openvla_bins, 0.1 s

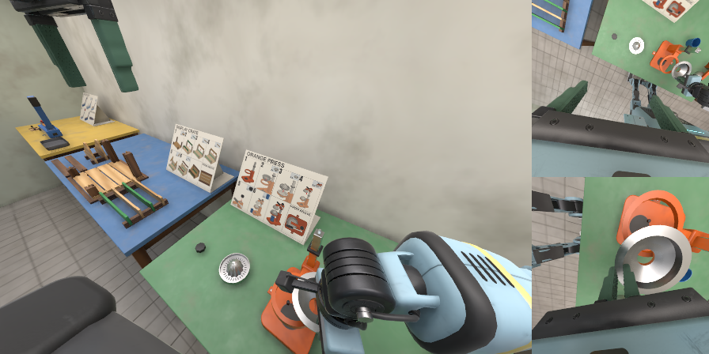R 112 295 344, 0 82 58, 11 -57 81, 12. L -243 -141 257, 0 82 57, 93 21 -31, 110. Base. Camera 652, 0 -83 -56

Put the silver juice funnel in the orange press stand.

119 128 136 133 128 128 0 128 128 128 128 128 128 255 128 128 128
